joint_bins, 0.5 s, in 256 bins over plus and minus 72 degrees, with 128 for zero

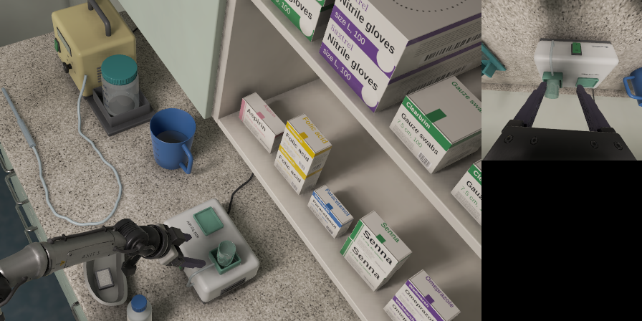R joints -6 -15 18 117 -14 22 21, 405 18 172, 62 -3 -78, 6 100 1, 62. Camera 49 -465 1365, 40 44 -81, 84 -53 13

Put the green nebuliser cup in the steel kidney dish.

139 139 124 117 152 129 95 196
